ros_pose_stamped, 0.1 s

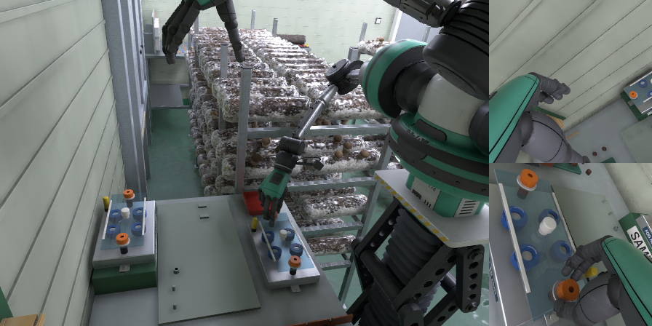R 290 -255 82, 0 0 -100, 71 70 0, 31, tips 15 23 125, 24 69 125, 6 70 126, -10 42 58, -22 41 53. L 533 -50 606, 0 0 -100, -100 0 0, 96, tips 15 12 123, 21 -106 124, 4 -106 125, -13 -107 122, -28 -104 102. Base. Camera 603 526 720, -22 -85 -48, -97 22 6
right_pose: {position: {x: 0.2902, y: -0.2545, z: 0.0821}, orientation: {x: -0.384, y: -0.923, z: -0.001, w: 0.002}}
right_gripper: {position: 0.0311}
right_thumb: {thumb_x: 0.0154, thumb_y: 0.0230, thumb_z: 0.1247}
right_index: {index_x: 0.0238, index_y: 0.0685, index_z: 0.1251}
right_middle: {middle_x: 0.0065, middle_y: 0.0696, middle_z: 0.1256}
right_ring: {ring_x: -0.0097, ring_y: 0.0423, ring_z: 0.0584}
right_little: {little_x: -0.0220, little_y: 0.0412, little_z: 0.0530}
left_pose: {position: {x: 0.5329, y: -0.0500, z: 0.6057}, orientation: {x: -0.707, y: 0.707, z: 0.001, w: 0.001}}
left_gripper: {position: 0.0960}
left_thumb: {thumb_x: 0.0150, thumb_y: 0.0120, thumb_z: 0.1231}
left_index: {index_x: 0.0211, index_y: -0.1057, index_z: 0.1242}
left_middle: {middle_x: 0.0040, middle_y: -0.1062, middle_z: 0.1253}
left_ring: {ring_x: -0.0126, ring_y: -0.1069, ring_z: 0.1215}
left_little: {little_x: -0.0281, little_y: -0.1044, little_z: 0.1022}
base: {forward: 0.0000, left: 0.0000, turn_left: 0.000}

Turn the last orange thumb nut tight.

right_pose: {position: {x: 0.2910, y: -0.2577, z: 0.0828}, orientation: {x: -0.265, y: -0.964, z: 0.000, w: 0.002}}
right_gripper: {position: 0.0312}
right_thumb: {thumb_x: 0.0156, thumb_y: 0.0232, thumb_z: 0.1248}
right_index: {index_x: 0.0237, index_y: 0.0694, index_z: 0.1251}
right_middle: {middle_x: 0.0065, middle_y: 0.0697, middle_z: 0.1256}
right_ring: {ring_x: -0.0097, ring_y: 0.0413, ring_z: 0.0602}
right_little: {little_x: -0.0210, little_y: 0.0392, little_z: 0.0580}
left_pose: {position: {x: 0.5330, y: -0.0502, z: 0.6058}, orientation: {x: -0.707, y: 0.707, z: 0.001, w: 0.000}}
base: {forward: -0.0001, left: -0.0002, turn_left: -0.001}
